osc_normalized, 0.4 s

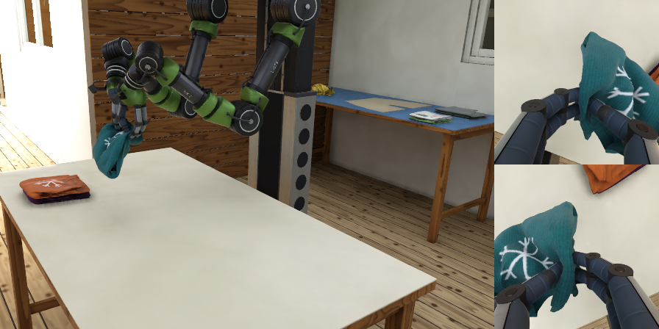R 528 -102 277, 0 -1 -100, -56 -83 1, 4, tips 0 -19 144, 12 2 146, -12 1 146. L 548 29 277, 0 0 -100, 32 -95 0, 2, tips 0 19 143, 12 0 145, -12 -1 145. Base. Camera 1204 1237 609, -65 -70 -30, -74 67 3

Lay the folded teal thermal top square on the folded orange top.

[0.001, -0.014, -0.002, 0.004, 0.000, 0.000, 1.00, 0.000, 0.000, 0.000, 0.000, 0.000, 0.000, 0.000, 0.000, 0.000, 0.001, -0.014, 0.000, 0.003, 0.000, 0.000, 1.00, 0.000, 0.000, 0.000, 0.000, 0.000, 0.000, 0.000, 0.000, 0.000, -0.024, -0.670, 0.002]
